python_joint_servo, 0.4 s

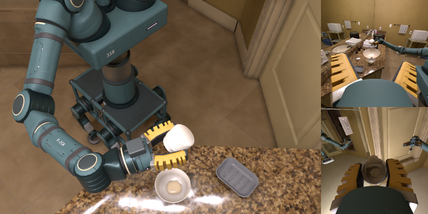R joints 65 101 111 80 141 -59 109, 655 -298 310, 46 87 15, -89 47 0, 49. L joints 21 19 3 100 65 83 51, 541 195 469, 19 -98 -7, -98 -18 -11, 87. Torso joints 215. Camera 834 -550 890, -39 42 -82, 72 70 2
right.servo_j([1.143, 1.767, 1.945, 1.398, 2.462, -1.022, 1.902])
right.gripper.move(0.049)
left.servo_j([0.362, 0.335, 0.054, 1.737, 1.141, 1.456, 0.897])
left.gripper.move(0.087)
torso.move(0.215)

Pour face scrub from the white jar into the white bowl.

right.servo_j([1.152, 1.820, 1.927, 1.367, 2.453, -1.051, 1.838])
right.gripper.move(0.040)
